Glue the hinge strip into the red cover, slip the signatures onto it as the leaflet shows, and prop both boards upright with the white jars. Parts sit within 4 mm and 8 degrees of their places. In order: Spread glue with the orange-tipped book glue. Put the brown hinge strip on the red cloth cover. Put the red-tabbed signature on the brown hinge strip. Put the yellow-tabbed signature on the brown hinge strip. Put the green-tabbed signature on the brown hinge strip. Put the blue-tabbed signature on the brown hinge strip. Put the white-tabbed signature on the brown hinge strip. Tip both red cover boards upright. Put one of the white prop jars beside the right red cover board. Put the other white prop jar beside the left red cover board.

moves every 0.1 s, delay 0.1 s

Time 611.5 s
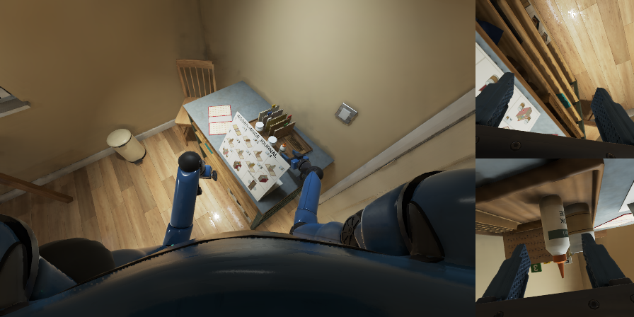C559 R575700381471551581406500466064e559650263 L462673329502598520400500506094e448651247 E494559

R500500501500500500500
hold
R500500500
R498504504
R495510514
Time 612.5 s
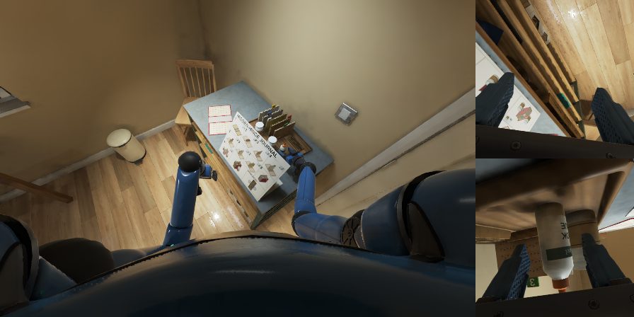C559 R571707392471550581406500466060e562648275 L462673329501598520400500506094e448651247 E494559

R495508513500500500493
R497505508
R499502503
hold
hold
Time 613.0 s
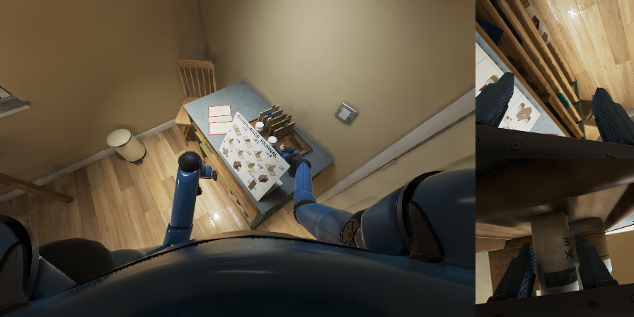C559 R569711398471550582406501466049e564646283 L462673329502598520400500506094e448651247 E494559

R500500499499501500492
hold
R500500500500500500492
hold
R500500500500500500492
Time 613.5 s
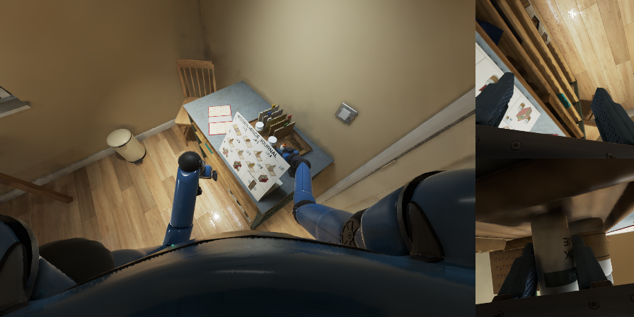C559 R569711398471551581406500466041e564646283 L462673329502598520400500506094e448651247 E494559

hold
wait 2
R500488500
R500474501
R503461502
R505453503
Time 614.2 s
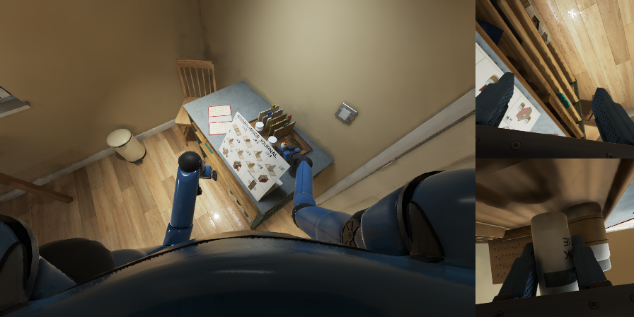C559 R569704398471551581406500466041e563647280 L462673329501598519400500506094e448651247 E494559

R510451505
R513452508
R515453510
R516453510
R517453510
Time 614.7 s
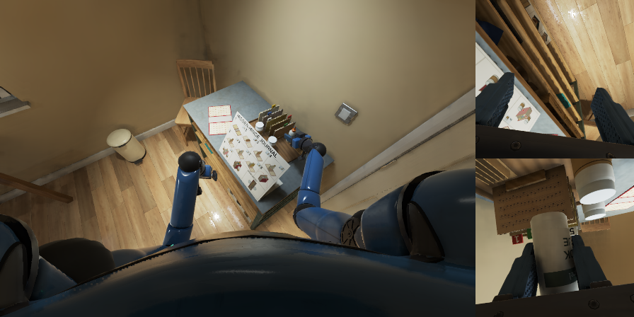C559 R576678402471551581406500467041e564647279 L462673329502598520400500506094e448651247 E494559

R517453510
R517453510
R517453509
R517453509
R516457509
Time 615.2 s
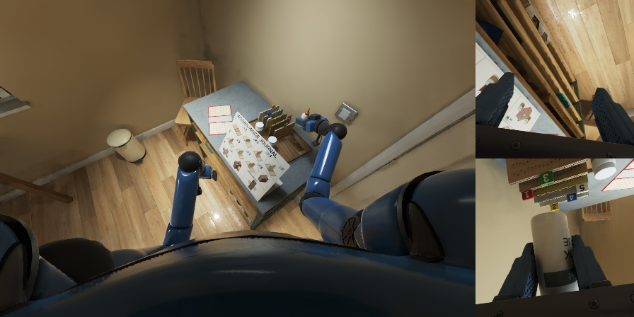C559 R585651408471551581406500467041e570643288 L462673329502598520400500506094e448651247 E494559

R509474506
R502491502
hold
hold
hold
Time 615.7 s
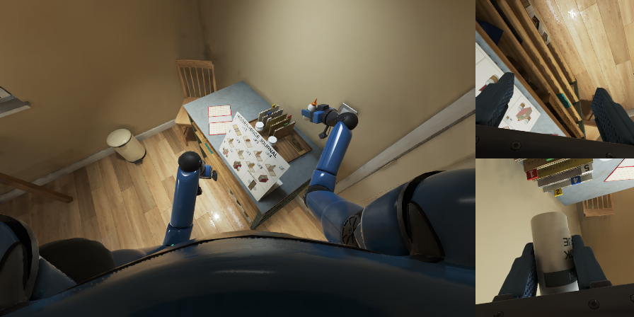C559 R589642410471551581406500466041e573639294 L462673329502598520400500506094e448651247 E494559

hold
B499502500
B496510499
B492520498
B489529497
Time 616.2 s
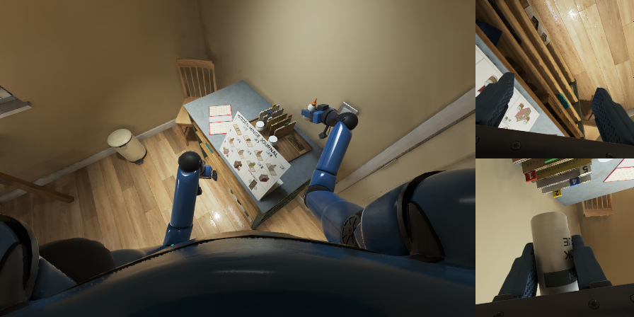C559 R588643409471551581406500466041e571639293 L461673328501598519400500506094e446651246 E494559

B486537496
B483542496
R497497498 B482544495
B483544495
B484541495
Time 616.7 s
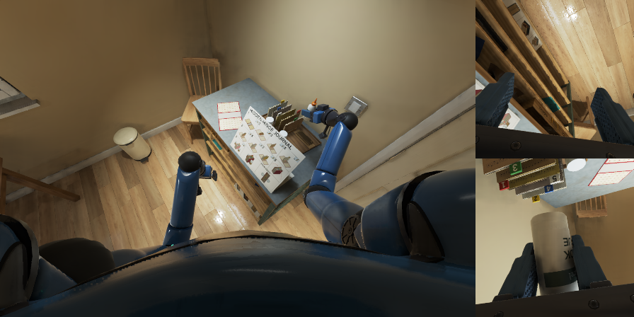C559 R589642410471550581406501466041e574639294 L462673329502598520400501506094e449651247 E494559

B487534496
B490527497
B493518498
hold
B501501500
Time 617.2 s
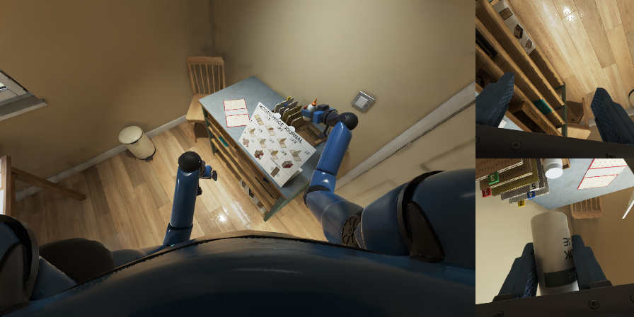C559 R589642410472550581406501467041e575639295 L462673329502598520400501506094e450651248 E494559

R505502502500499501500 B504501501
R503502502 B506502502
R498500501500500500500 B509503502
B512504503
B514506504
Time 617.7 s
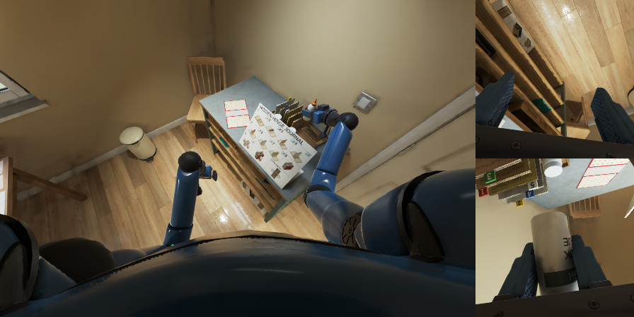C559 R588643410470550581406500466041e573639293 L461673329501598520400500506094e447651246 E494559

B516506504
B519507504
B522507505
B524508506
B526508506
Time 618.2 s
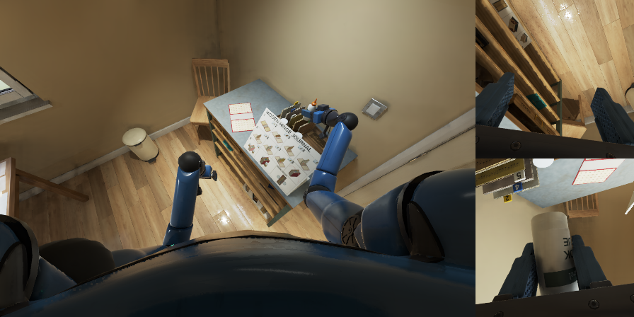C559 R588642410470550581406500466041e573639294 L461673329501598520400500506094e447651247 E494559

R499499500 B528510506
B530511507
B531511508
B533511508
B534512508
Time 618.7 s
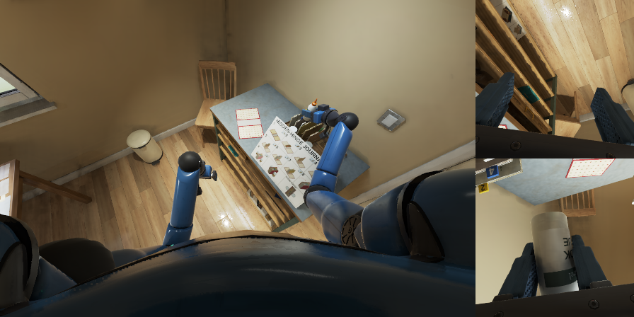C559 R589642410471550581406500466041e575639292 L462673329502598520400500506094e449651245 E494559

B535512508
B536512508
B537513509
B538514509
B538513509
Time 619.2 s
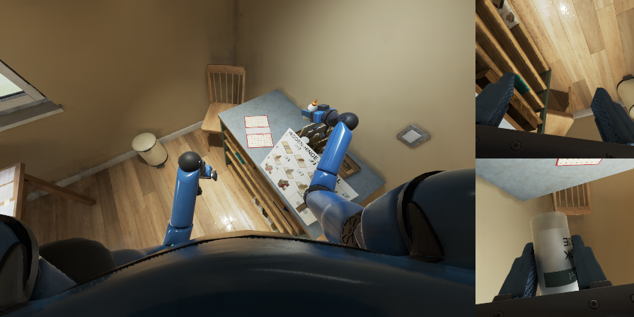C559 R589642410471550581406500466041e573639294 L462673329501598520400500506094e448651247 E494559

B539513509
B539514509
B538514509
B538513509
B538513509
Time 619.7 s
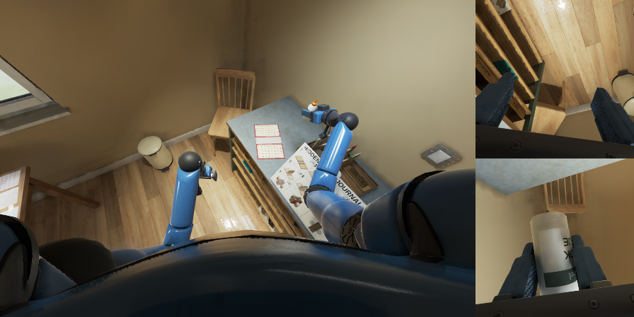C559 R589642410471550581406500466041e574639294 L462673329502598520400500506094e448651247 E494559

B537513508
B535512508
B534512508
B533512508
B532511508
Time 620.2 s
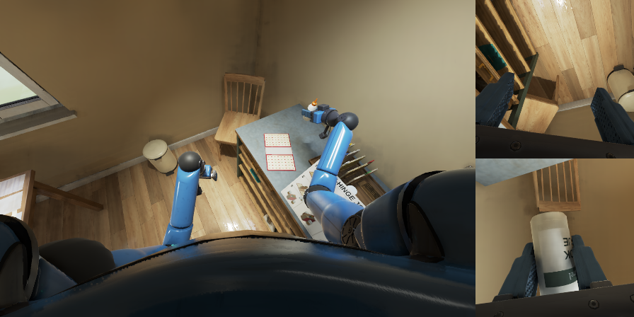C559 R589642410471550581406500466041e575639292 L462673329502598519400500506094e449651245 E494559

B531510508
B529510507
B527509506
B524508505
B522508505
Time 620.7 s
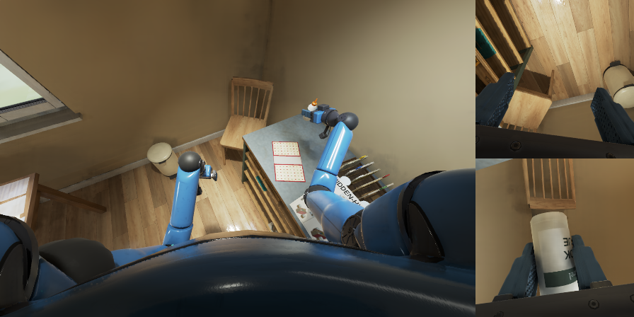C559 R589642410471550581406500466041e574639293 L462673329502598519400500506094e448651246 E494559

B520507505
B518506504
B516505504
B513505503
B510504502
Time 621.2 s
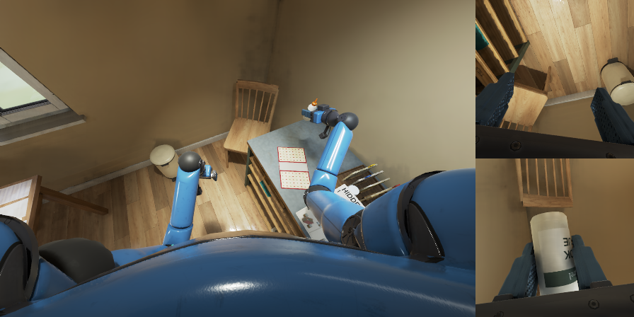C559 R589642410471550581406500466041e574639293 L462673329502598519400500506094e448651246 E494559

B508503502
B505501502
hold
hold
hold
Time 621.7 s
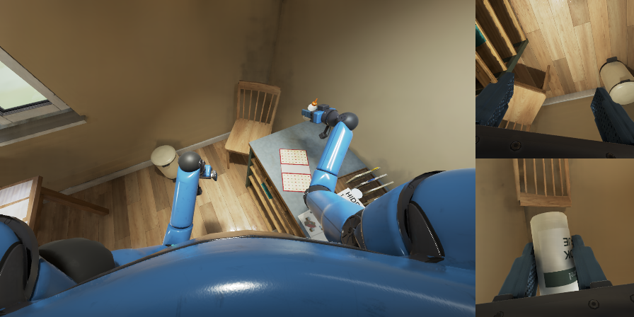C559 R589642410471550581406500466041e574639294 L462673329502598519400500506094e448651247 E494559

E487497
E460492
E426485
E397480
E381477
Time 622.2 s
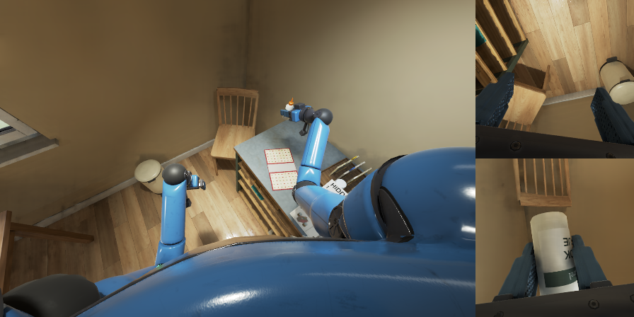C556 R540643425450550571418500443041e556640309 L439674314496598519402500480094e447652231 E479556

E382477
E399480
E431486
hold
hold
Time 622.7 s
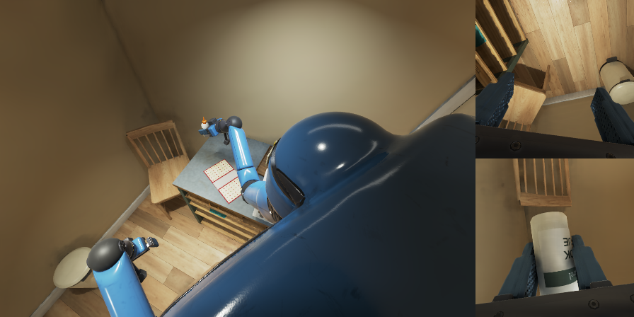C550 R447645420423550540454500411041e514642324 L408676274488598515423500437094e454653205 E452551

hold
hold
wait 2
R501499499500500499500
R503497497502501494500
R505495495504502489500
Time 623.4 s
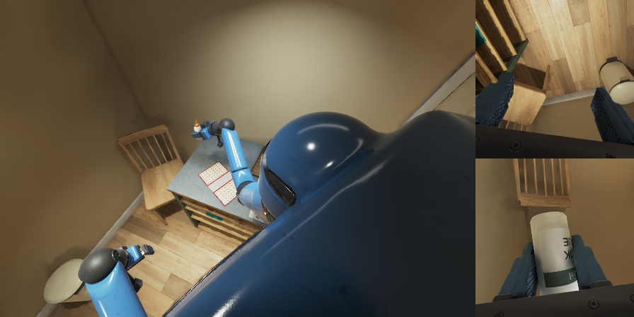C550 R442645418423552538456501410041e511642324 L407676271487598515425500434094e455654203 E450550

R506501494505502485500
R506510494506501483500
R506514494506501482500
R506515495506500482500
R507515495506500482500
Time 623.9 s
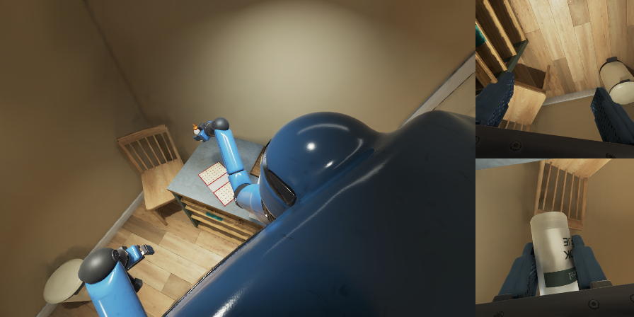C550 R445648415440566546457522412041e509643322 L407676271487598515425500434094e455654203 E450550

R507514495506499482500
R506513495506498482500
R506514495506498482500
R507514495507497483500
R506513494507496483500
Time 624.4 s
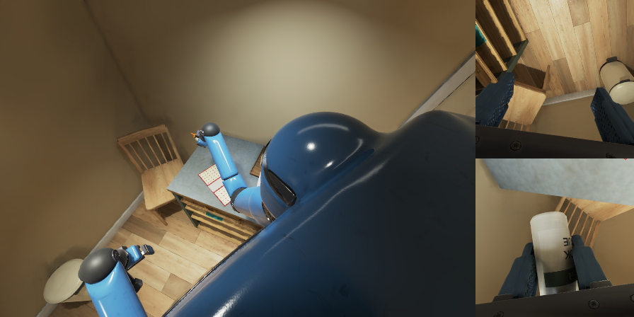C550 R449656413464577553471545415041e506644318 L407676271487598515425500434094e455654203 E450550

R506512495506496483500
R506513495506496483500
R506513495506495483500
R506513495506494483500
R506512495507494483500
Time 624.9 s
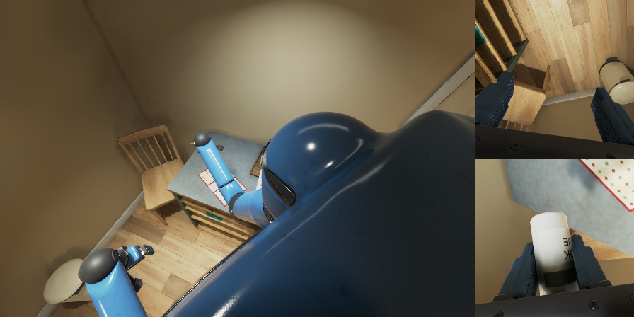C550 R452664410484578561496561421041e504645313 L407676271487598515425500434094e455654203 E450550

R505512495507494483500
R505512495506494484500
R505512495506493484500
R505512495506493484500
R505512496506492484500
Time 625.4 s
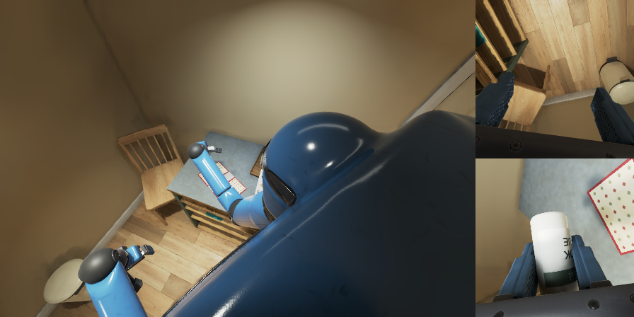C550 R455671407502571570530567432041e505648306 L407676271487598515425500434094e455654203 E450550

R505511496506492484500
R504511495506492484500
R504511496506492484500
R504511496505492484500
R504511495505491485500
